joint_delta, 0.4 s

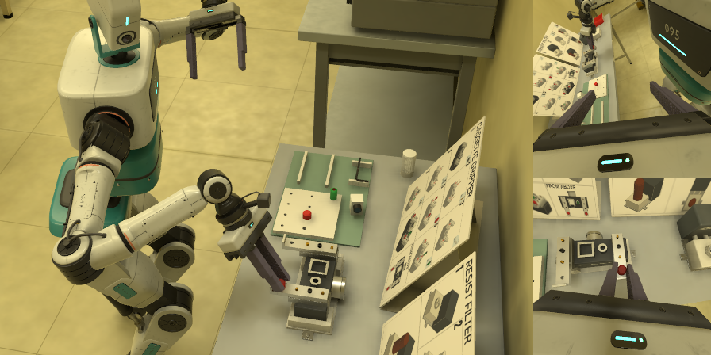R joints 137 101 -122 121 -115 85 49, 428 -524 96, 49 -27 -83, -48 -88 0, 20. L joints 68 42 -22 129 -65 90 -25, 303 60 261, 1 -78 -63, -92 25 -32, 128. Torso joints 291. Base. Camera 368 -1552 1269, 3 76 -65, 100 -5 -2

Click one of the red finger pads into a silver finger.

R501499502500501502500510 L499500500500500500500500 B500500500
